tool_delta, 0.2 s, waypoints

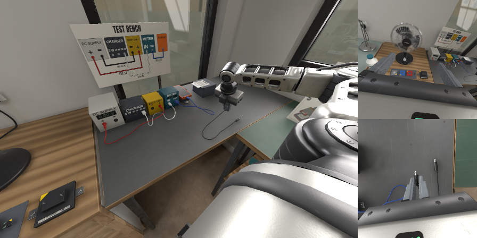R 247 360 498, 26 94 23, 65 0 -76, 9. L -393 -14 -182, -37 29 88, 92 -2 39, 110. Base. Head -39 41. Camera 423, 0 66 75, 100 0 0

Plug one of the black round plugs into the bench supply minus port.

R454492472506500485491 L500500500 B500500500 E501500
